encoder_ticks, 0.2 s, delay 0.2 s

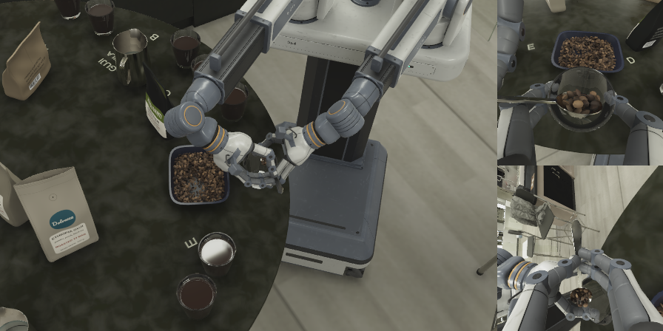R joints 14 91 179 49 -106 52, 613 -124 139, -8 76 -64, 50 -53 -69, 0, tips 0 -7 144, 12 6 146, -12 5 145. L joints -20 83 43 43 -56 24, 545 -160 68, 26 -70 -66, -94 -34 0, 68, tips 0 45 145, 12 -40 147, -12 -39 146. Torso joints 715. Camera 1418 -26 1297, -57 -11 -81, -24 97 4
2202,3085,179,2602,845,2640,0,0,-7,144,12,6,146,-12,5,145,1818,2996,43,2541,1411,2323,68,0,45,145,12,-40,147,-12,-39,146,715

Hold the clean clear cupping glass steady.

2257,3016,188,2792,817,2595,0,0,15,131,12,-13,136,-12,-11,136,1818,2996,42,2541,1410,2323,53,0,23,142,12,-21,144,-12,-22,143,715
